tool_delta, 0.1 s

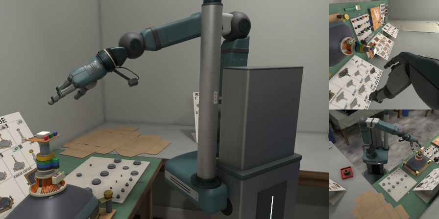R -273 117 706, -71 65 28, -38 -1 -92, 55, tips 16 -1 124, 16 94 125, 6 44 74. Base. Camera 473, 0 21 98, 100 0 0

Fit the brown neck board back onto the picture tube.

done
